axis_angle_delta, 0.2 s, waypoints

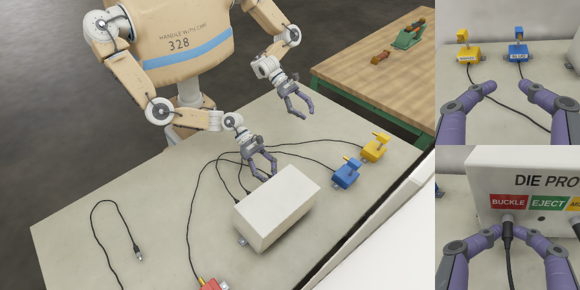R 565 -39 58, 89 -2 -45, -2 -100 0, 10, tips 0 -13 145, 0 13 146. L 480 224 138, 91 0 -42, 0 -100 0, 27, tips 0 22 146, 0 -22 147. Base. Camera 847 -456 775, -54 38 -75, 62 79 -4

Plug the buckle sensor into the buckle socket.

right position: 0.0 0.0 0.0; gripper: 1.6; thumb: 0.0 -0.4 0.0; index: 0.0 0.4 0.0
left position: 0.0 0.0 0.0; gripper: 2.7; index: 0.0 0.0 0.0
base: 0.0 0.0 0.0
